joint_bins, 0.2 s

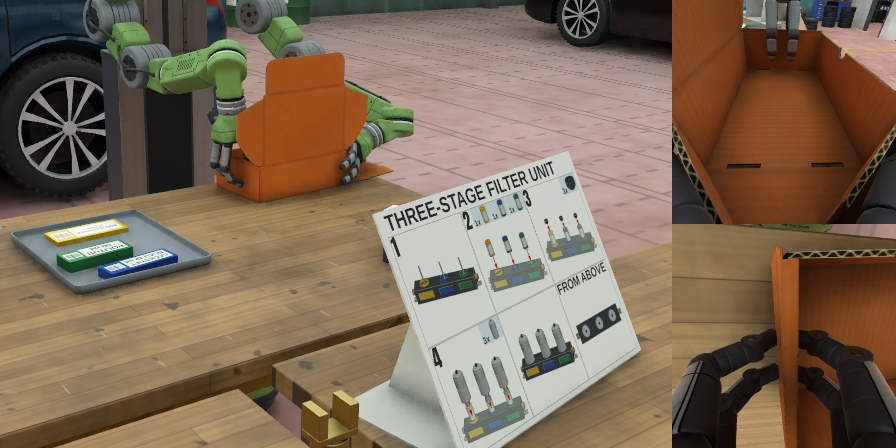R joints -7 -6 52 60 56 -134 -36, 508 -113 35, -1 11 -99, -9 99 11, 3, tips 18 -11 143, 18 9 143, -18 9 144, -18 -10 143. L joints 20 1 39 35 115 -127 26, 490 101 32, 5 -96 -28, -100 -5 1, 126, tips 18 91 135, 18 -90 136, -18 -87 138, -18 90 136. Torso joints 696. Base. Camera 2145 -1054 602, -76 56 -33, 58 81 3

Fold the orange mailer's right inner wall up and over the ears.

136 128 128 126 140 130 122 0 128 128 128 128 127 127 128 127 127 128 128 128 128 128 128 128 128 128 128 255 128 128 128 128 128 128 128 128 128 128 128 127 128 128 128 128
